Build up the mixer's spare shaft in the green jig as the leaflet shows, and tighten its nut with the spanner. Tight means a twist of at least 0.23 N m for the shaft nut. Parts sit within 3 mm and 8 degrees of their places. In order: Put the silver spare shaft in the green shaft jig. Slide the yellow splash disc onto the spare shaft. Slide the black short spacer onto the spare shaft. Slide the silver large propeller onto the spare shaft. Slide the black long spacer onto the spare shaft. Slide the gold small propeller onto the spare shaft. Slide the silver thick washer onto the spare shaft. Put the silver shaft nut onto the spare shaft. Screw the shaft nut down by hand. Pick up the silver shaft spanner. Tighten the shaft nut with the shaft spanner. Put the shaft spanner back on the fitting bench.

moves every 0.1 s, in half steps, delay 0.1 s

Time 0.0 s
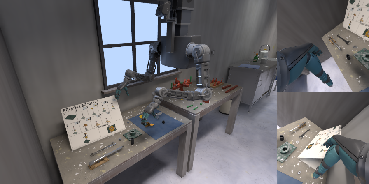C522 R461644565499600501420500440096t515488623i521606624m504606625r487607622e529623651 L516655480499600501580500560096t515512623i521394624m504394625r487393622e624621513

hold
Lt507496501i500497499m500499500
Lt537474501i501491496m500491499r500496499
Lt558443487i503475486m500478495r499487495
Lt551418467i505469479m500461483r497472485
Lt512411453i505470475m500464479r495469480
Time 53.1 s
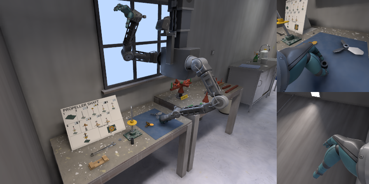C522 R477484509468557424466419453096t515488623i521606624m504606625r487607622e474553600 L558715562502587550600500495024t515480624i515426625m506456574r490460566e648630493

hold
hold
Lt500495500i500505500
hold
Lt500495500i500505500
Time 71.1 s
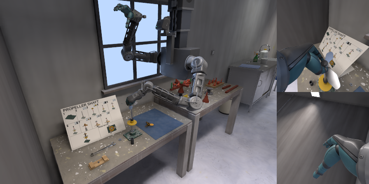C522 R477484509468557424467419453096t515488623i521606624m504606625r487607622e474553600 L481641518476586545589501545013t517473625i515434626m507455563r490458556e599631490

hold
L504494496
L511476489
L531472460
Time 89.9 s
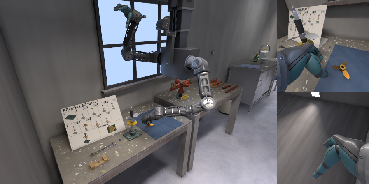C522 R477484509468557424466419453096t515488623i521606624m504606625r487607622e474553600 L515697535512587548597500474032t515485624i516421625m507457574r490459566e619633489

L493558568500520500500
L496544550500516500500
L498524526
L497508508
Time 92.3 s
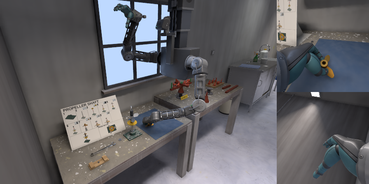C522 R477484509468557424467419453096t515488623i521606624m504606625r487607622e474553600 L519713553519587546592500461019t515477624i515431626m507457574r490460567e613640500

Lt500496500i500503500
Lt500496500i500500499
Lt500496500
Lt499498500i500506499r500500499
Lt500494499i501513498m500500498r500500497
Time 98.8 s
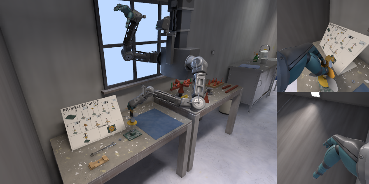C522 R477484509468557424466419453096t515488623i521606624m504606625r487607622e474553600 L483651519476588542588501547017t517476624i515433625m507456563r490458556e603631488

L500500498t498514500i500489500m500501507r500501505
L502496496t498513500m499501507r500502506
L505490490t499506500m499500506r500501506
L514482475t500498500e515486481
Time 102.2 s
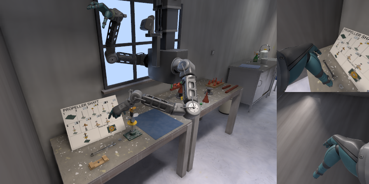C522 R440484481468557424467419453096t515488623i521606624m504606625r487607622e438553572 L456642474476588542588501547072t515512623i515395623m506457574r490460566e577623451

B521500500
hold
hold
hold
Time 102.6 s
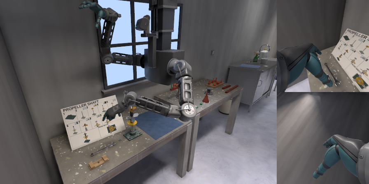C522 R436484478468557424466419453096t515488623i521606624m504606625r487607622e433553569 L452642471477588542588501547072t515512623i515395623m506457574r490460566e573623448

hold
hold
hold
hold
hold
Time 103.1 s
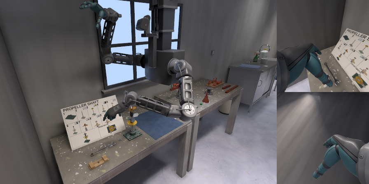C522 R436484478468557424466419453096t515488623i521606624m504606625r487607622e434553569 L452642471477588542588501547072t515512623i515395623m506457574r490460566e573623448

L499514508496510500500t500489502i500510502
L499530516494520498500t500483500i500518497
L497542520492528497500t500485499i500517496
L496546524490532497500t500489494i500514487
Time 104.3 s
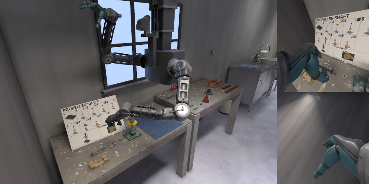C522 R436484478468557424466419453096t515488623i521606624m504606625r487607622e433553569 L451670484501596530599503485026t516481606i517425608m506457574r490460566e564624450

L498550526490534503500
L498550526490534503500
L500550526490534505500
L498548526492534505500
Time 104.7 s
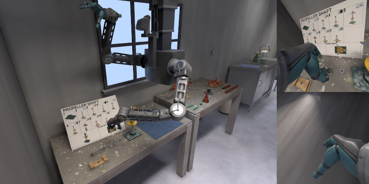C522 R436484478468557424466419453096t515488623i521606624m504606625r487607622e433553569 L451681489505598521591504460026t516481606i517425608m506457574r490460566e558626454

L500550526492534505500
L500550526491532507500
L500550528491532507500
L500550526491534507500
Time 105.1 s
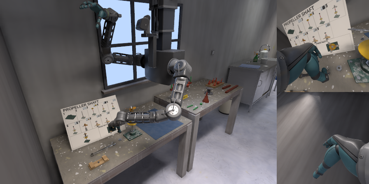C522 R436484478468557424466419453096t515488623i521606624m504606625r487607622e433553569 L451692495505599514579505438026t516481606i517425608m506457574r490460566e553628458

L500550526493534510500
L500550526493534510500
L502550526493534510500
L500548526493534510500
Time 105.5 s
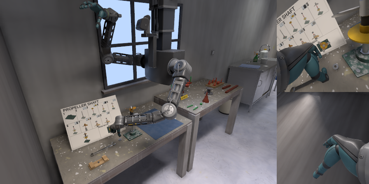C522 R436484478468557424466419453096t515488623i521606624m504606625r487607622e434553569 L451702500500600508560506420026t516481606i517425608m506457574r490460566e547630464

L503542520495528508500
L501532516498522506500
L499518508
hold
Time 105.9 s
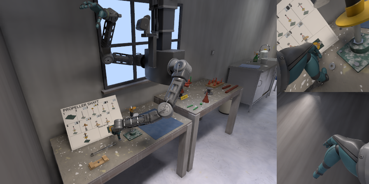C522 R436484478468557424466419453096t515488623i521606624m504606625r487607622e434553569 L451710504497600506546506411026t516481606i517425608m506457574r490460566e543631469

L500500498
hold
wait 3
L502500500
hold
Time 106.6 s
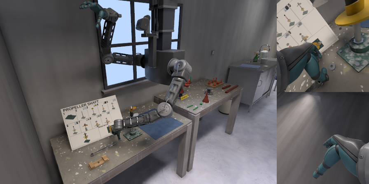C522 R436484478468557424466419453096t515488623i521606624m504606625r487607622e433553569 L451710504497600506546506411026t516481606i517425608m506457574r490460566e543631469

hold
hold
L504514502t500499500i500502499
L510526503t500497499i500505498m500500499r500500499
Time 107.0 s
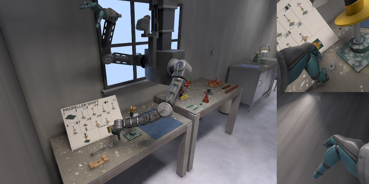C522 R436484478468557424466419453096t515488623i521606624m504606625r487607622e433553569 L451711504497600506546506411025t516481606i517426608m506457574r490460566e544632470

L514536505t500499500i500502499m500499500r500500501
L514540505t500497499i500503499m500500499r500500499
L512538505500502500500t500501501i500500501m500500501r500500501
L510530503t500498500i500503500m500500499r500500499
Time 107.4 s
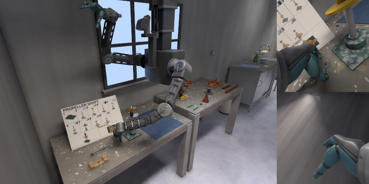C522 R436484478468557424466419453096t515488623i521606624m504606625r487607622e433553569 L454719505497600506545506411021t516479606i517429607m506456574r490460565e544634473

L506522500t501500501i500499501m500500501r500500501
L504516502t501499500
hold
Lt500500501
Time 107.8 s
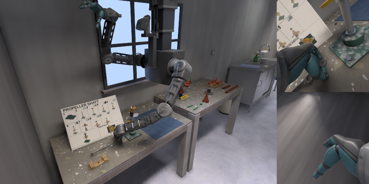C522 R436484478468557424466419453096t515488623i521606624m504606625r487607622e433553569 L454721504497600505546506411020t517477604i517429608m506456574r490460566e544634474

hold
Lt500500502
Lt499500502
L506510506t499500503
L506506506t499501503
L505502508t499501503
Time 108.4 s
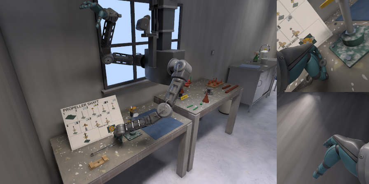C522 R436484478468557424466419453096t515488623i521606624m504606625r487607622e433553569 L455720504497600505545506411020t516477605i517428608m506456574r490460566e544634474

L506500506t500501503
L506504506
L506510504
L508514505
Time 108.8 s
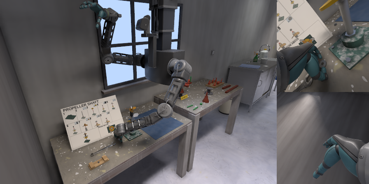C522 R436484478468557424466419453096t515488623i521606624m504606625r487607622e433553569 L455720505497600505545506411021t515478607i517428608m506456574r490460566e544634474

L508516505t502500502
L508516505
hold
Lt503500503
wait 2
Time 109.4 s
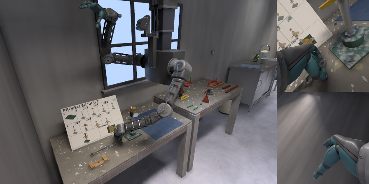C522 R436484478468557424466419453096t515488623i521606624m504606625r487607622e433553569 L455720505497600504545505411021t516478606i517428608m506456574r490460566e544634474

L508510507
L508506507e502498496
L508506505t503500502
hold
hold
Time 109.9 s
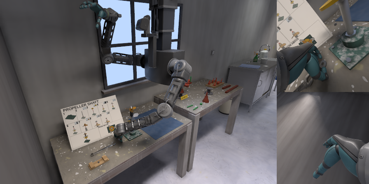C522 R436484478468557424466419453096t515488623i521606624m504606625r487607622e434553569 L455720505497600505545506411021t516478607i517428608m506456574r490460566e544634473

L508508505t502495500i500505500
Lt501495499
Li501505500
Li501505500
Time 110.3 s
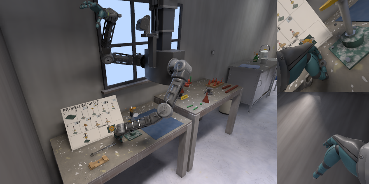C522 R436484478468557424466419453096t515488623i521606624m504606625r487607622e434553569 L455720505497600505545506411016t516475606i517432608m506456574r490460566e544634473

Li501505500
Lt501498500i500502500
Lt501500500i500501499m500500499
Lt501498499i500503498m500500497r500500498
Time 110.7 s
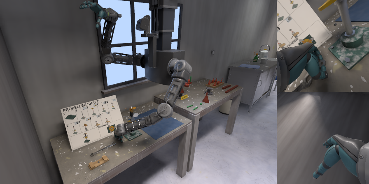C522 R436484478468557424466419453096t515488623i521606624m504606625r487607622e434553569 L455720505497600505545506411013t517474606i518435608m506456574r490460566e544634473

Lt501496499i501506497r500500497
L504502502m500500497
Lt501495499i501507498m500500497r500500497
Lm500500497r500500497
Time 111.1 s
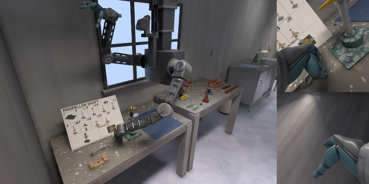C522 R436484478468557424466419453096t515488623i521606624m504606625r487607622e434553569 L455720505497600505545506411012t517473606i518435607m506456571r490460563e544634473

L502500502m500500497
L502496502m500500497r500500497
L502492500
L500478500t500495497m500500497r500499497
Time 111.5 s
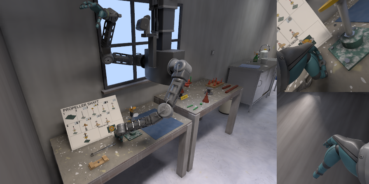C522 R436484478468557424466419453096t515488623i521606624m504606625r487607622e434553569 L456720505497600506545506411012t518473607i518436608m506456567r490460560e545634472

L500460498
L508436495500504500500m500500497r500499498
L515416489500510500500
L521404485500516500500
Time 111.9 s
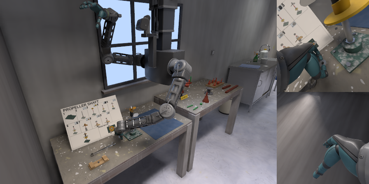C522 R436484478468557424466419453096t515488623i521606624m504606625r487607622e434553569 L457709505497600506543506410011t518472607i518436608m506456564r490459557e550631465

L523400486500518500500m500499499r500499499e522468447
L525400486500518500500e518466449
L525400484500518500500e515466455
L525400486500518500500
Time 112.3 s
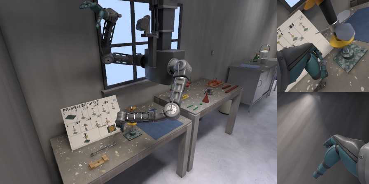C522 R436484478468557424466419453096t515488623i521606624m504606625r487607622e434553569 L462687502497600505531506405012t518472607i518436608m506455563r490458556e554625454

L525398488500518498500
L524398496500518498500
L522400506500520500500
L518406527500520500500
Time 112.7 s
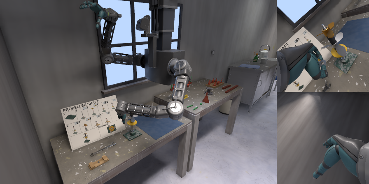C522 R436484478468557424466419453096t515488623i521606624m504606625r487607622e433553569 L468665500498600505518506402012t518472607i518436608m506455563r490458556e555618447

L513412547500522498500
L505424569500522498500
L500438580502520500500
L498458576502516500500
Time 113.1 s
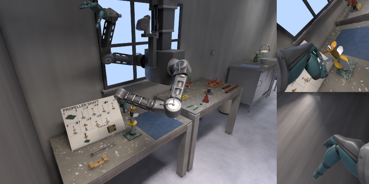C522 R436484478468557424466419453096t515488623i521606624m504606625r487607622e434553569 L470646514499600506500506400012t518472607i518436608m506455563r490458556e546615449

L498474560500512500500e459490519
L497486536
Lt498496497r500499500
hold
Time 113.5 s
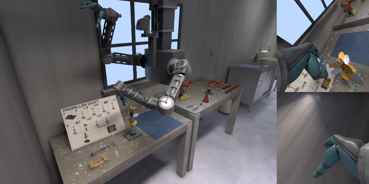C522 R436484478468557424466419453096t515488623i521606624m504606625r487607622e433553569 L470642522499600505495505400012t518472607i518436608m506455563r490458556e541613452

hold
L514504497498500498500
L533508492496500498500
L547510491494500498500
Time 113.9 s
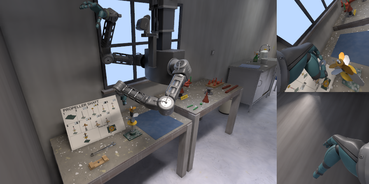C522 R436484478468557424466419453096t515488623i521606624m504606625r487607622e433553569 L472643522500600505495505400012t516472607i517435608m506455563r490457556e543614450

L551510492494500498500
L538514495494500498500
L524518496
L510518497
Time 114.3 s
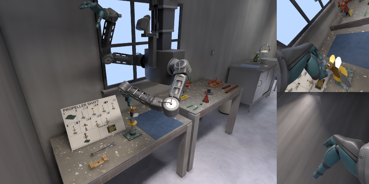C522 R436484478468557424466419453096t515488623i521606624m504606625r487607622e433553569 L481646520502600500495500400012t516472607i517435608m506455563r490457556e549614448

L504516498
L500514500
L500512500
L500506500
